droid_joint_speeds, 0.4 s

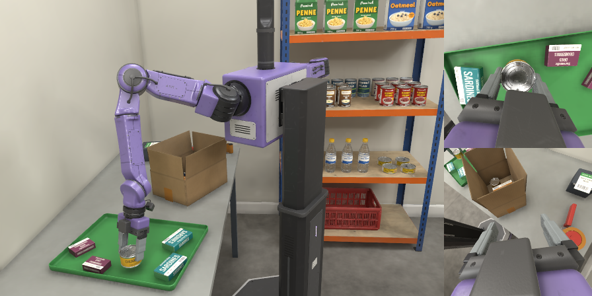R joints 81 95 91 122 -34 -65 -47, 425 -267 299, 20 71 -67, 96 -26 0, 94. L joints 121 37 -44 115 -52 18 86, 192 595 62, -1 26 -97, 100 4 0, 65. Torso joints 825. Base. Camera -673 1216 777, 57 -74 -35, -80 -60 -4

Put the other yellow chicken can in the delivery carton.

[0.00, 0.00, 0.00, 0.00, 0.00, 0.00, 0.00, 0.00, 0.05, 0.01, -0.03, 0.01, -0.02, -0.03, 0.00, 0.36, 0.000, 0.000, 0.000, 0.000]
